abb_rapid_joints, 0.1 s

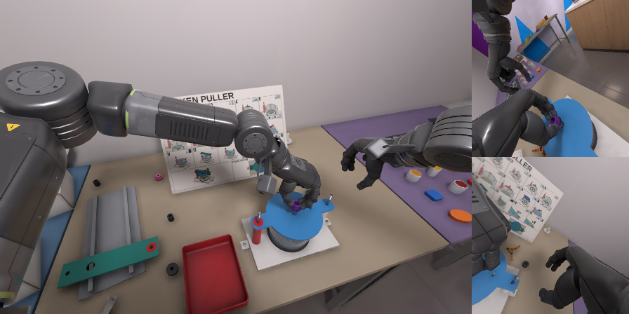R joints 129 66 -123 125 -109 58 -125, 442 -253 194, 5 1 -100, 98 17 5, 42, tips 15 18 124, 24 75 125, 6 75 126, -10 40 66, -21 39 59. L joints 107 15 -107 101 108 -35 -8, 384 -115 150, 2 -6 -100, -6 100 -6, 13, tips 15 -33 124, 24 -60 125, 6 -60 125, -10 -43 56, -22 -42 51. Torso joints 327. Base. Camera 86 5 547, 75 6 -66, 8 -100 0
T_ROB_R: MoveAbsJ [129.5,66.4,-122.8,125.3,-108.6,58.0,-124.8], vmax, fine, tool0;
T_ROB_R: g_MoveTo 42.0;
T_ROB_R: Set_thumb [14.7,18.5,124.3];
T_ROB_R: Set_index [24.0,75.4,125.4];
T_ROB_R: Set_middle [6.5,75.5,125.6];
T_ROB_R: Set_ring [-10.1,40.3,65.8];
T_ROB_R: Set_little [-21.1,39.5,59.3];
T_ROB_L: MoveAbsJ [107.3,15.3,-106.9,100.8,108.2,-34.9,-8.2], vmax, fine, tool0;
T_ROB_L: g_MoveTo 12.5;
T_ROB_L: Set_thumb [15.5,-32.7,123.5];
T_ROB_L: Set_index [23.7,-60.1,125.0];
T_ROB_L: Set_middle [6.5,-60.4,125.2];
T_ROB_L: Set_ring [-10.0,-42.8,55.8];
T_ROB_L: Set_little [-22.2,-42.1,50.9];
Set_torso [326.9];
Set_base [0.0,0.0,0.0];

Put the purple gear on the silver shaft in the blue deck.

T_ROB_R: g_MoveTo 42.1;
T_ROB_R: Set_thumb [14.5,18.5,124.3];
T_ROB_R: Set_index [23.9,75.5,125.4];
T_ROB_R: Set_ring [-10.2,40.3,65.6];
T_ROB_R: Set_little [-20.8,39.5,59.4];
T_ROB_L: MoveAbsJ [108.0,15.5,-108.9,102.7,104.2,-31.2,-5.0], vmax, fine, tool0;
T_ROB_L: g_MoveTo 0.0;
T_ROB_L: Set_thumb [17.5,-47.2,118.7];
T_ROB_L: Set_index [22.3,-53.1,122.9];
T_ROB_L: Set_middle [5.8,-51.9,121.3];
T_ROB_L: Set_ring [-10.1,-43.0,55.7];
T_ROB_L: Set_little [-21.8,-42.2,50.9];
Set_base [-0.1,0.0,0.0];
